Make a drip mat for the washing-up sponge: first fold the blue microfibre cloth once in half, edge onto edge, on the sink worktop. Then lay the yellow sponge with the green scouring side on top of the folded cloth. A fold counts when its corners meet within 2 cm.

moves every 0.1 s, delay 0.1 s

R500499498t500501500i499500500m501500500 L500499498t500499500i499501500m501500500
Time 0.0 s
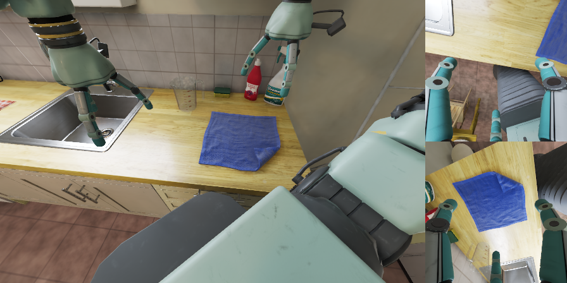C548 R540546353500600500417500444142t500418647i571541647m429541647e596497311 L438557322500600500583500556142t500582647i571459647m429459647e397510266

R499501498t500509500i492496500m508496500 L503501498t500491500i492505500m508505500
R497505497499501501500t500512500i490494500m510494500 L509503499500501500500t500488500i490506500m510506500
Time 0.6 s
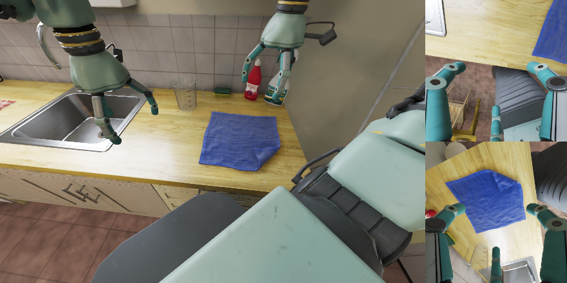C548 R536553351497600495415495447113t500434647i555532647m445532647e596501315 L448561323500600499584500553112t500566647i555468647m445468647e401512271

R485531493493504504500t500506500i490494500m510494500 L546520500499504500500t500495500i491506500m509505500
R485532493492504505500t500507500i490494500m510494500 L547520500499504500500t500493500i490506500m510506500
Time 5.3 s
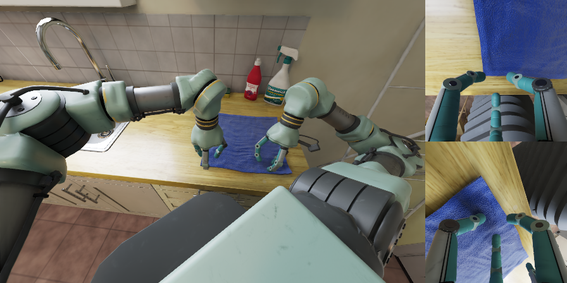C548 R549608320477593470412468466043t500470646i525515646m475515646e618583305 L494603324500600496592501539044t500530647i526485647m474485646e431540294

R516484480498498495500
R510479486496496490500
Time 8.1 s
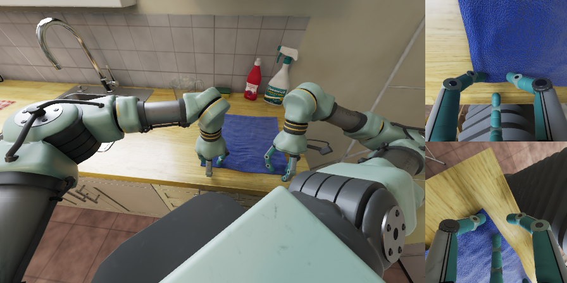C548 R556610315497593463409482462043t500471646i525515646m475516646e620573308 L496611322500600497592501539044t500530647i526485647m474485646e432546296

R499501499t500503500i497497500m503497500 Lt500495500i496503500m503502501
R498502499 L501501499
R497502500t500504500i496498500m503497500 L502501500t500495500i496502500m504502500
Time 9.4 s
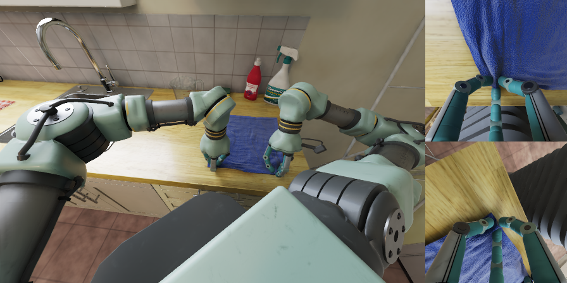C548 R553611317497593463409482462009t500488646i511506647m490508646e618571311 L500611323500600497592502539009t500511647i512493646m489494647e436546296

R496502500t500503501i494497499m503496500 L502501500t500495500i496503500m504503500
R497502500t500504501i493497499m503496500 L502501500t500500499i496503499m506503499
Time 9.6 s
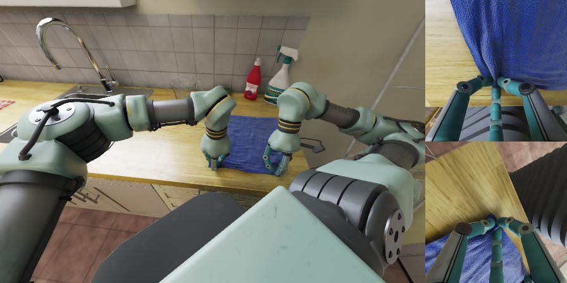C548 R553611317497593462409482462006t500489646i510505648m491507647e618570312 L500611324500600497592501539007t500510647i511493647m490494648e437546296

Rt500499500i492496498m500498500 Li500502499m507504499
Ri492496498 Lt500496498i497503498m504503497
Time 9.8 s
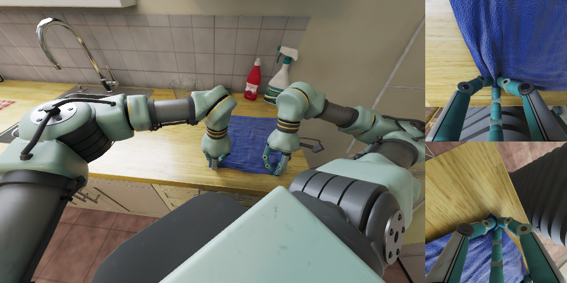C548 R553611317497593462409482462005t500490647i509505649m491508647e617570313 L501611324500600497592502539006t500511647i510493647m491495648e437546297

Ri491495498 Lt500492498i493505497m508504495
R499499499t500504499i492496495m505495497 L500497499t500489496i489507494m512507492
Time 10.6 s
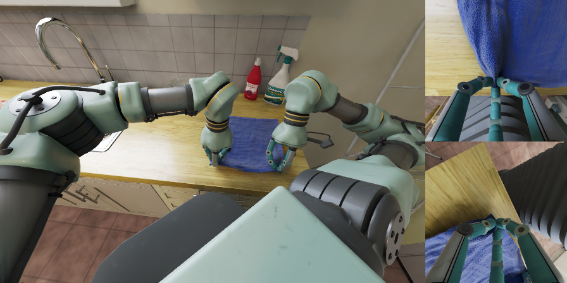C548 R552600315489593464410475463003t500491646i507503648m492508647e618571311 L500600321500600497592502539005t500509647i510493647m492494648e436538295

R499461481501501511500 L497461480
R498466480501501510500 L497465480
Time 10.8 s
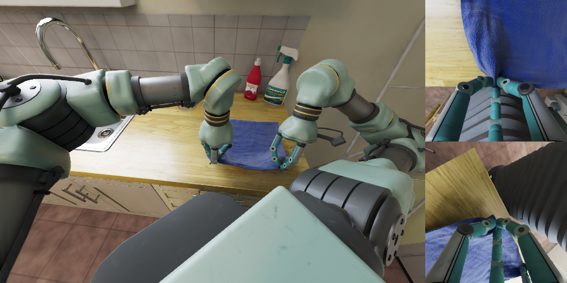C548 R552592311482592465412469464003t500491646i507503648m492508647e618574310 L500592318500600497592502538005t500509647i510493647m492494648e435533294

R498471481501501509500 L497470481
R498477483500501507500 L497477484
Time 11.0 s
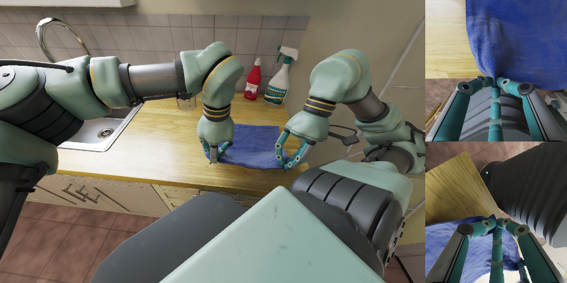C548 R551587308476591466414464464003t500491646i507503648m492508647e617575310 L499586315500600497592502538005t500509647i510493647m492494648e433529292

R499483487500501505500 L499484487
R499490491 L499490491
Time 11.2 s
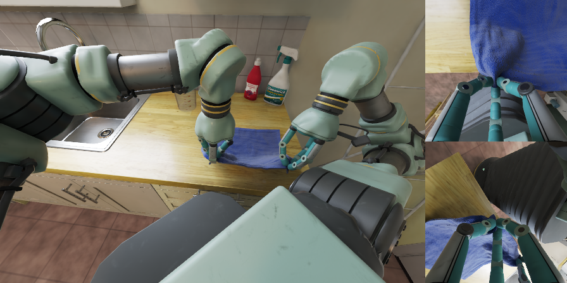C548 R551583306473590466415461465003t500491646i507503648m492508647e617576310 L499583313500600497592502538005t500509647i510493647m492494648e433527292

R499495495
hold
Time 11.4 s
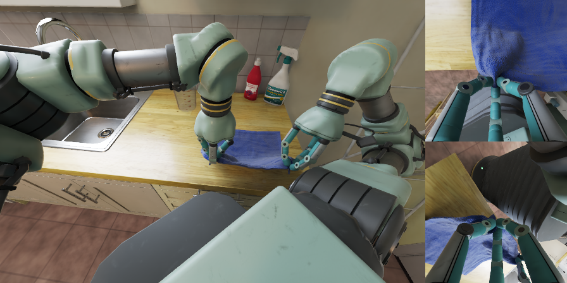C548 R551582305472590466415460465003t500491646i507503648m492508647e617576311 L499582312500600497592502538005t500509647i510493647m492494648e432526291

hold
R499498498500500501500
R499498499 L500499499
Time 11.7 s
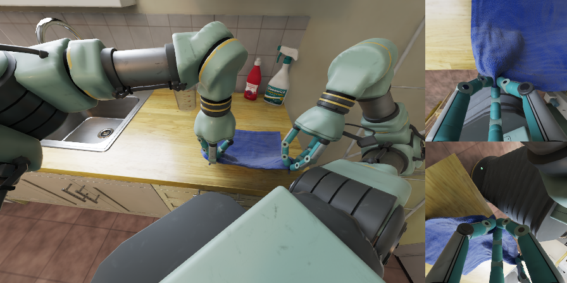C548 R551582305472590466415460465003t500491646i507503648m492508647e617576311 L499582312500600496592502538005t500509647i510493647m492494648e432526291

R500498506501500500500 L501499505502500499500
R501499515503501498500 L501499512504500499500
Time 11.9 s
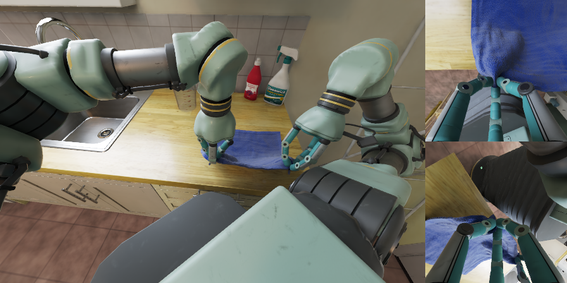C548 R551582305471590466416459465003t500491646i507503648m492508647e617576310 L499582312500600497592502538005t500509647i510493647m492494648e433526291

R502500525506501497500 L502500522507500498500
R503502533508501497500 L503503530509500497500
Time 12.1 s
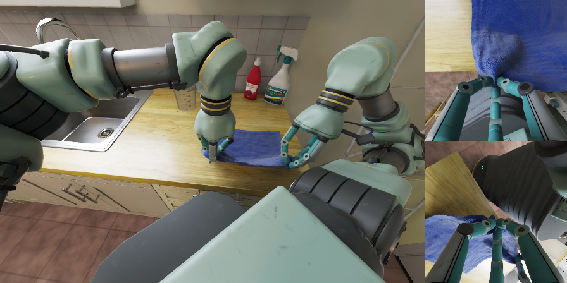C548 R551582309472591468415461465003t500491646i507503648m492508647e617574311 L499582315501600499592500538005t500509647i510493647m492494648e433526292

R504506539509501496500 L504507535510500496500
R504511543510502495500 L504512538511499496500
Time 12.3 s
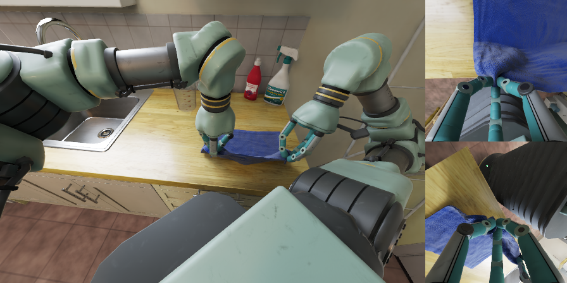C548 R552583316474593473414465463003t500491646i507503648m492508647e618571311 L500583321503600505592495538005t500509647i510493647m492494648e433528292

R504516542510502495500 L503517537512499496500
R504519541510501496500 L503520535512499496500
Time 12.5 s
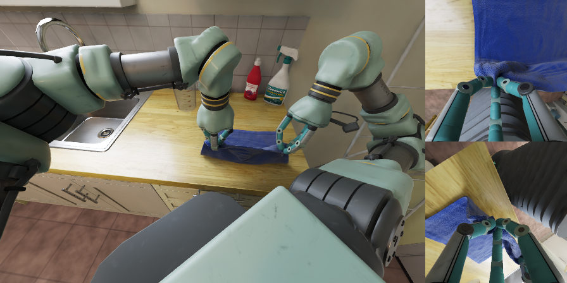C548 R553586324477595479412470462003t500491646i507503648m492508647e618569311 L501586329505599512592491538005t500509647i510493647m492494648e434531293

R504522538510501496500 L503523532512500496500e501527507
R504523535510501496500 L503523529511500496500e500528506
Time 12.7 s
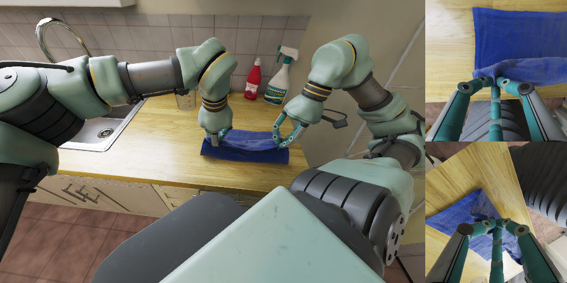C548 R554589330478596483412473461003t500491646i507503648m492508647e618569311 L501589334507598518592487538005t500509647i510493647m492494648e434533293

R504523531509502496500 L503523526511500497500e501526505
R503523528508502496500 L502522523510499497500e501525504
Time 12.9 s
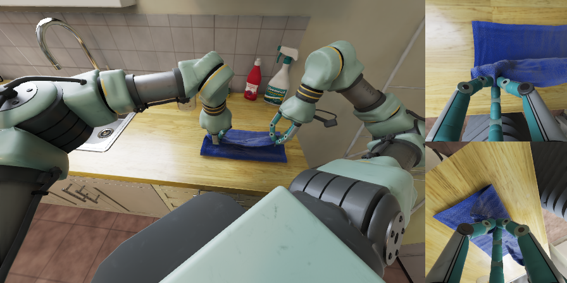C548 R555593338481598489411478460003t500491646i507503648m492508647e618569311 L502594341509596525591482537005t500509647i510493647m492494648e434538294

R503521524508501496500 L502520520509499497500
R502518521507501497500 L502519518507500497500
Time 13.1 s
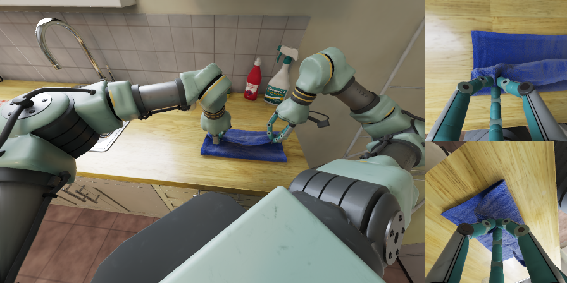C548 R556599345484599495410483461003t500491646i507503648m492508647e618569311 L503599347511594532590477536005t500509647i510493647m492494648e433545295

R502516518505501498500i486493491 L501517516505500498500
R502514517 L501514514504500499500
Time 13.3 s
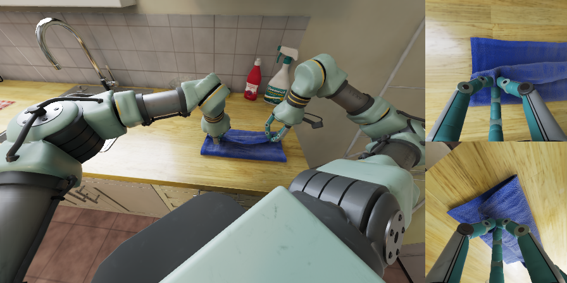C548 R556603349486599499409487460003t500491647i507503648m492508647e618569311 L503603350513592536590474535005t500509647i510493647m492494648e434548296

R502511514502500500500 L501511512
R501508511 L501509509
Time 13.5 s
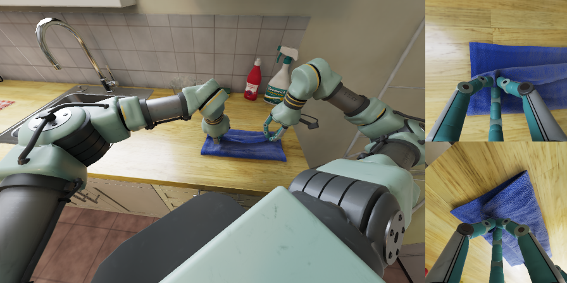C548 R557606353487599500409488460003t500491647i506503648m492508647e618569312 L504606353513592538590473534005t500509647i510493647m492494648e435550296

R500504505 L501504504
R500501501
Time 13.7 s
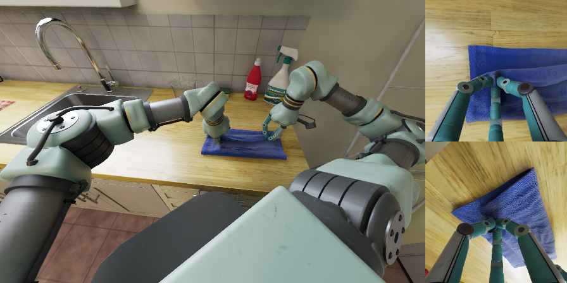C548 R557608355486599501409488460003t500491647i506503648m492508647e617569312 L504608355513591538590473534005t500509647i510493647m492494647e435551296

hold
hold
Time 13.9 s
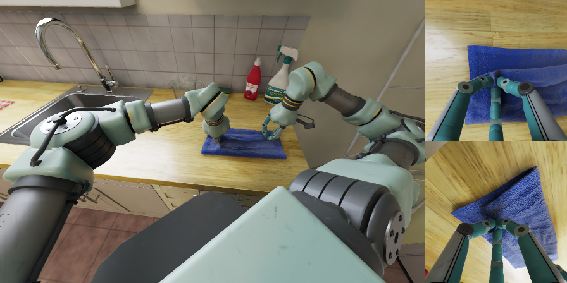C548 R557608355486599501409488460002t500491647i506503648m492508647e617569312 L504608355513591538590473534005t500509647i510493647m492494647e436551296

R501499498t500507496i489495492m509492493 L497499499t500492495i490507494m510507493
R502499498t500496499i501501497m499498498 L496500500t500500498i497503497m502502496
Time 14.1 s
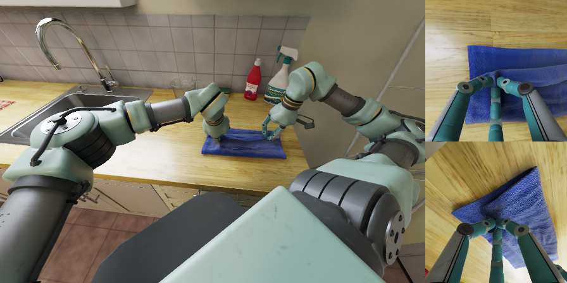C548 R557608355486599501409488460003t500491646i506503648m492508647e617569312 L504608355513591538590472534005t500509647i510493647m492494647e436551296

R503498498t500484500i514509498m487505499 L495500500t500509499i505498499m493497498
R504498498t500480501i519512500m483507500 L495499499t500511500i508496500m491495500
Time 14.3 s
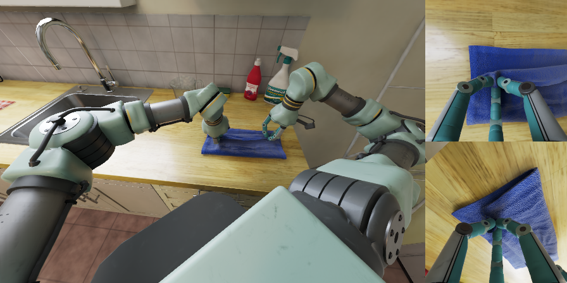C548 R558608355486599501409488460010t500485646i509505646m488508646e618570311 L503608356513591538590472534008t500512646i511493646m490495645e435552296

R504498498t500484501i518511501m484508501 L494497498t500511500i509496501m490494501
R504499498t500493500i510506500m491505500 L494497498t500505501i505498501
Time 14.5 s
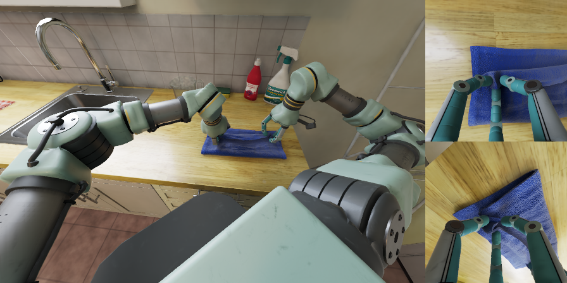C548 R558608355486599501409488460033t500474647i520511646m479512646e618570311 L502608356513591538590472534019t500519646i515491646m486492646e434552296

R504498498i503502500m497502500 L494497499t500501500m495497501
R504498498 L494498499m496497501
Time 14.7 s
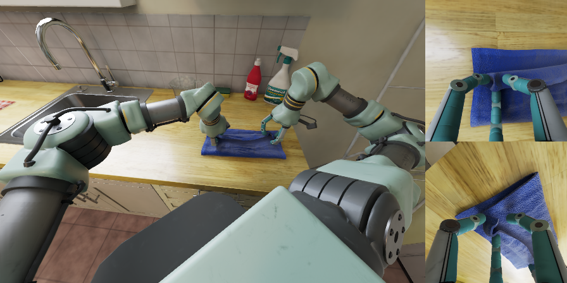C548 R559608355486599501409488460044t500470647i526515646m474515646e618570311 L501608356514591538590472534026t500522647i518490647m482490646e433551296

R503498498 L494498499
R503499498 L494499499
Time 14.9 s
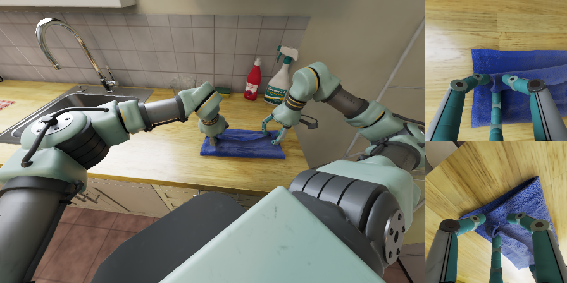C548 R560608355486599501409488460044t500470646i526515647m474515646e618571310 L500608356514591538590472534027t500521646i518490647m480489646e432551296

R503499498 L494499499m499498501
R504498499 L494499499m500499501
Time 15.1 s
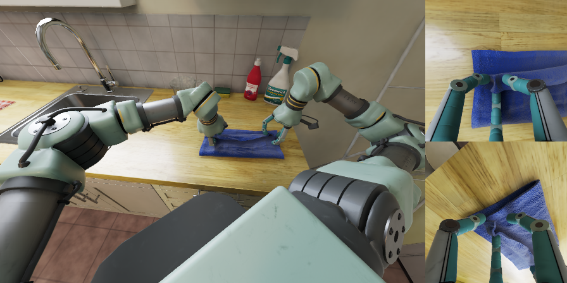C548 R560608355486599501409488460044t500470646i526515647m474515646e618571310 L499608356514591538590472534027t500521646i518490647m479489647e432551296

R504498499 L494499499m501499501
R504498498 L495498499
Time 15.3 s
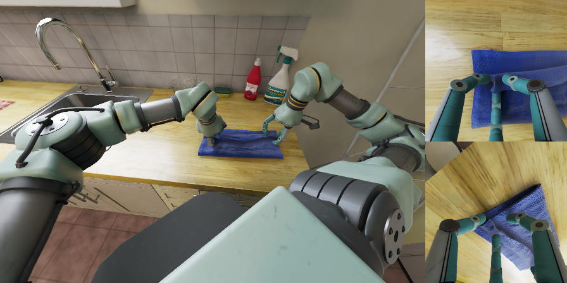C548 R561608355486599501409488460044t500470646i526515647m474515646e619571309 L498608356514591538590472534027t500521646i518490647m480489647e431551295

R502496498 L496496499m501499500
R501492498 L498492499m501499500
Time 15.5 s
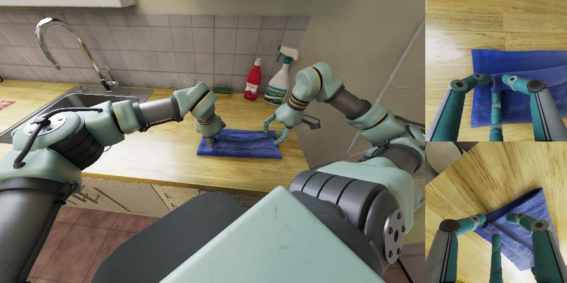C548 R562608354486599501409488460044t500470646i526515647m474515646e619572309 L497607356514591538590472534027t500521646i518490647m481489647e430551295

R500487499 L499487499
R500482499 L500482499m501500500
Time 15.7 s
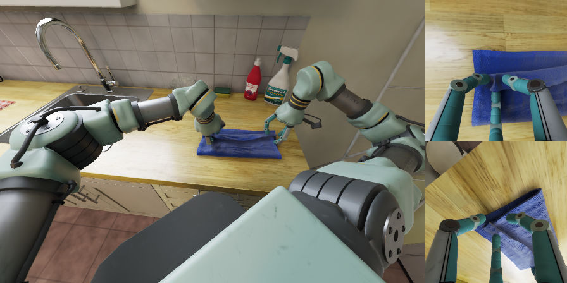C548 R562606354486599501409488460044t500470646i526515647m474515646e619571309 L497606356513591538590472534027t500521646i518490647m481488647e430550295

R500477499 L500477498m501501500
R500475498 L500475498
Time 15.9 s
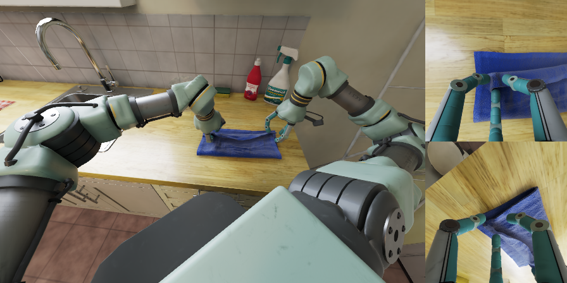C548 R562602355486599501409488460044t500470646i526515647m474515646e619569310 L497602356514591538590472534026t500521646i518490647m482488647e430547295

R499478498 L500477498
R499482498 L500483499
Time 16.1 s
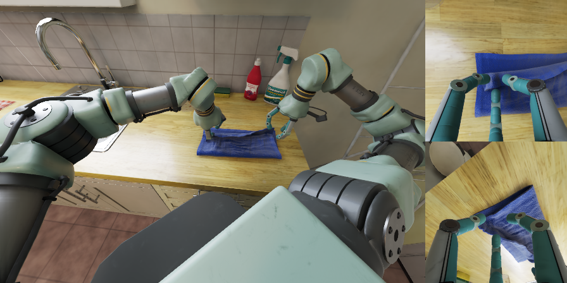C548 R562598355486599502409488460044t500470646i526515647m474515646e618568311 L497597356513591538590472534026t500521646i518490647m482489647e430544295

L500490499
hold
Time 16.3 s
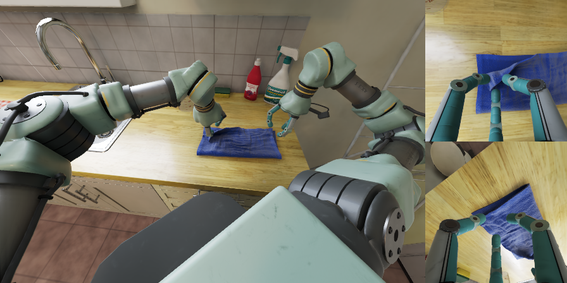C548 R562596355486599502409488460044t500470646i526515647m474515646e618566312 L497595357513591538590472534026t500521646i518490647m482489647e430543295

R500498499
hold
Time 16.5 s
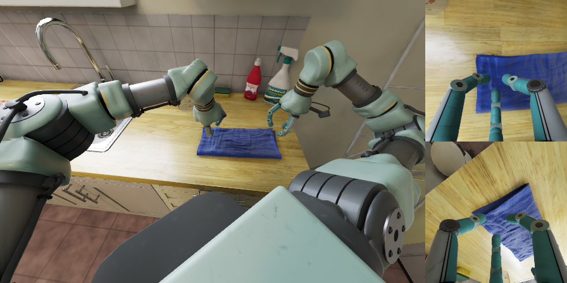C548 R562596355486599501409488460044t500470646i526515647m474515646e618566312 L497595356514591538590472534026t500521646i518490647m482489647e430543294

R500498498
hold
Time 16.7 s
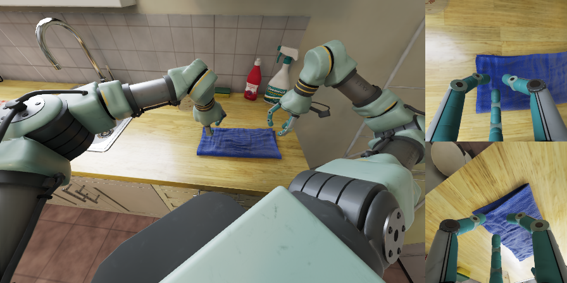C548 R562595355486599501409488460044t500470646i526515647m474515646e618566312 L497595356513591538590472534026t500521646i518490647m482489647e430543294

Rt500501500i499499500m501499500 Lt500499500i499500500m501501500
R497502502500500498500t500510500i496497500m508495500 L498501503501499500500
R493508506500499496500t500507500m509495500 L497505511503499499500
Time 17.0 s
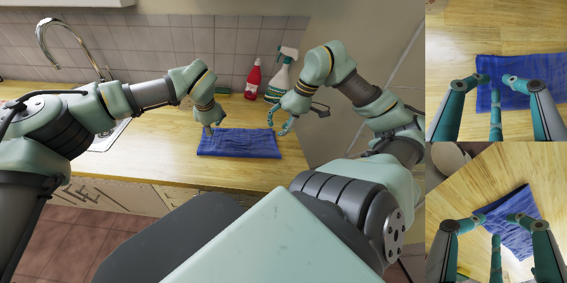C548 R562596355486599501409488460042t500471647i525515647m475515646e618566312 L497595357513591538590472534025t500521646i518490647m482489647e430543294

R488513511499498493500t500505500i496498500m504498500 L495510519505498499500
R486516513499498492500t500503500i495498500m503498500 L494513523506498499500
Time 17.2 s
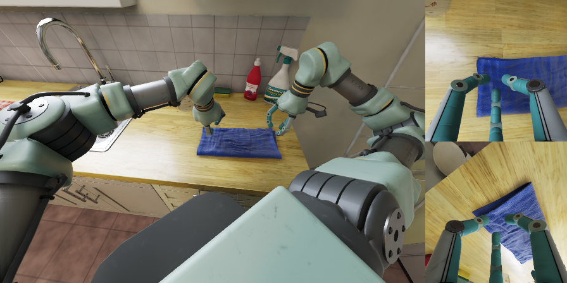C548 R560599357491600501409492459031t500477647i522512647m481511647e616564315 L496597361514590541589471534024t500520646i517490647m483490647e430545295

R486517513500498492500i495498500 L494514523506498500500
R489519510500498494500t500502499i497498499m503498499 L495515520506498499500
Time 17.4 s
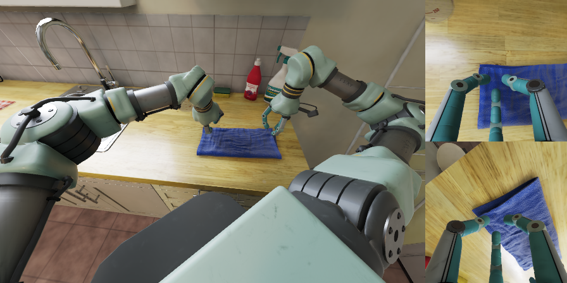C548 R558601359495600500409496458028t500479647i520512647m481511647e615561317 L495599364513589544589470535024t500520646i517490647m483490647e431546295

R492518506500499496500t500501500i499499500m501500500 L497515515
R495516503i499499500 L498515509
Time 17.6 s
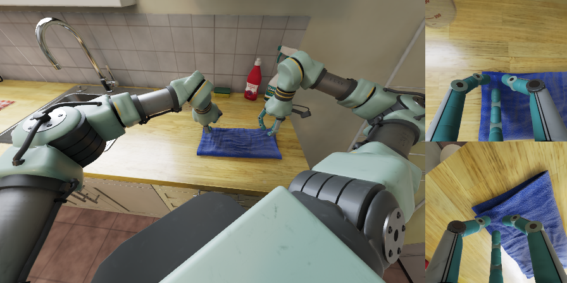C548 R556606361500600499410500457024t500480646i518510646m483510646e613557321 L494603369513587547588468535024t500520646i517490647m483490647e432551295

R497512501 L499513505
R499510500 L499512501
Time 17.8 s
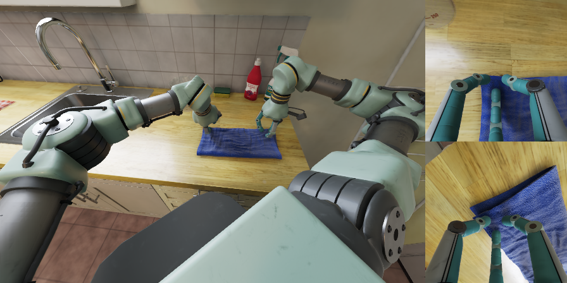C548 R555608362500600499410500457024t500480646i518510646m483510646e612556322 L494606370513587548588468534024t500520646i517490647m483490647e433552296

R500506499 L499509499
Rm500499500 L499505498
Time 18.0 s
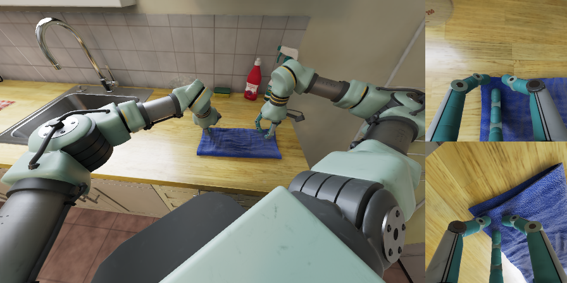C548 R555611362500600500410500457024t500480647i517510646m483511647e612556322 L494608371513587548588467534024t500520646i517490647m483490647e433554296

R502500498 L499502498
R505500498
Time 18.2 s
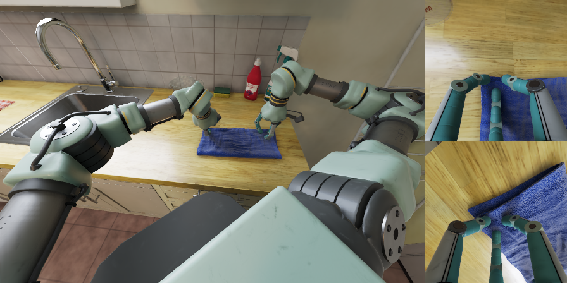C548 R555611362500600500410500457024t500480647i517510646m483510647e612557322 L494609371513587548588467534023t500520646i517490647m484491647e433555296

R509500498t500499500 Lm498499500
R510499498
